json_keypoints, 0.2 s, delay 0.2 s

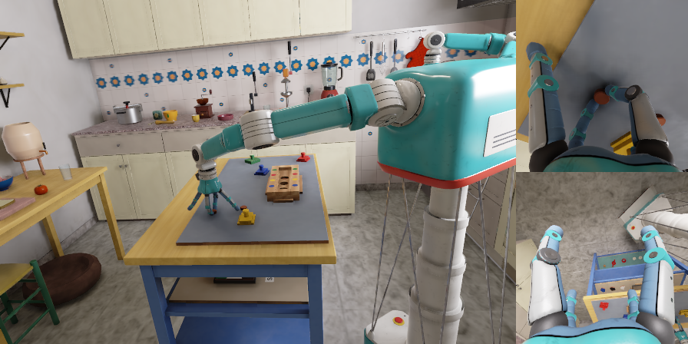R 349 -381 311, 0 0 -100, 0 100 0, 126, tips 0 -73 123, 72 0 123, 0 72 123, -72 0 123. L 465 618 25, 0 1 -100, 76 -65 0, 18, tips 0 15 123, 89 0 115, 0 -16 123, -90 0 114. Base. Camera -527 936 518, 84 -43 -34, -48 -87 -9
{"right": {"points": [349.3, -380.7, 431.0, 349.1, -453.6, 311.0, 349.0, -307.5, 311.1], "thumb": [0.0, -72.5, 123.2], "index": [72.4, 0.0, 123.3], "middle": [0.0, 72.4, 123.3], "ring": [-72.4, 0.0, 123.3]}, "left": {"points": [465.4, 617.0, 144.5, 479.8, 605.3, 24.4, 450.6, 630.0, 24.6], "thumb": [0.0, 15.4, 123.3], "index": [89.0, 0.0, 114.6], "middle": [0.0, -16.2, 123.1], "ring": [-90.1, 0.0, 113.6]}, "base": [0.0, 0.0, 0.000]}

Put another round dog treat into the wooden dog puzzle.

{"right": {"points": [349.2, -380.6, 431.1, 349.2, -453.6, 311.0, 349.1, -307.5, 311.1]}, "left": {"points": [464.6, 613.8, 156.6, 473.1, 607.1, 36.5, 455.6, 621.9, 36.7], "thumb": [0.0, 10.7, 121.3], "index": [90.9, 0.0, 112.7], "middle": [0.0, -10.3, 120.9], "ring": [-87.1, 0.0, 115.6]}, "base": [0.1, 0.0, 0.000]}
